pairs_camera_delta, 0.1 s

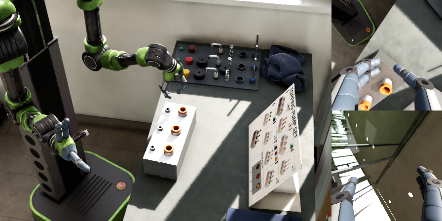R -262 101 1373, 41 -9 -91, -44 -89 -11, 126, tips 0 -75 146, 12 74 147, -12 74 147. L 33 -76 2037, 3 71 71, 93 -28 25, 29, tips 0 23 146, 12 -23 146, -12 -23 146. Base. Camera 1551, -3 -70 -71

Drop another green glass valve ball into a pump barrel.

R: position x=+0 y=+0 z=+0 rotation rx=+0.0 ry=+0.1 rz=+0.0 thumb thumb_x=+0 thumb_y=+0 thumb_z=+0 index index_x=+0 index_y=+0 index_z=+0 middle middle_x=+0 middle_y=+0 middle_z=+0 | L: position x=+4 y=-44 z=+56 rotation rx=+0.2 ry=-8.4 rz=-8.6 grip=+1 thumb thumb_x=+0 thumb_y=+0 thumb_z=+0 index index_x=+0 index_y=-1 index_z=+0 middle middle_x=+0 middle_y=+0 middle_z=+0 | base forward=+0 left=+0 turn_left=+0.0
